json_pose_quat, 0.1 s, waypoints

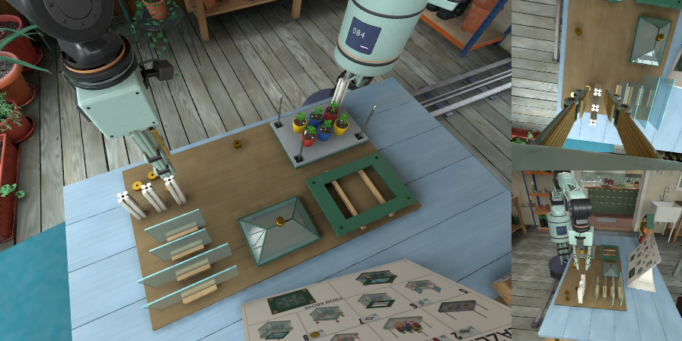R 1094 -6 207, -2 0 -100, 43 90 -1, 40. Base. Camera 1188 348 680, -38 -34 -86, -66 75 -1
{"arm": {"position": [1.094, -0.006, 0.207], "rotation": [0.011, -0.218, -0.976, 0.001], "gripper": 0.040}, "base": [0.000, 0.000, 0.000]}

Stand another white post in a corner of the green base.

{"arm": {"position": [1.104, -0.008, 0.179], "rotation": [-0.001, -0.223, -0.975, 0.003]}}
